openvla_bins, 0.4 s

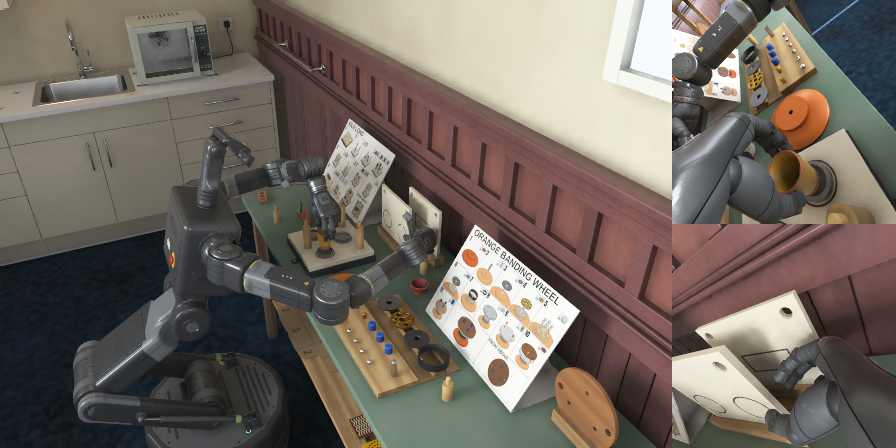R 250 36 1878, -32 -6 94, 93 -21 30, 31, tips 15 24 124, 24 70 125, 6 70 125, -10 40 66, -21 39 59. L -38 31 1906, 4 86 51, -45 -44 77, 42, tips 16 -18 124, 24 -75 126, 6 -75 126, -10 -41 64, -22 -40 58. Base. Camera 1120, -4 -86 -51

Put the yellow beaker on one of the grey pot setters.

128 128 128 128 128 128 83 128 128 128 128 128 128 128 128 128 128 128 128 128 128 128 127 138 133 126 128 128 101 128 128 128 128 128 128 128 128 128 128 128 128 128 128 128 128 128 128
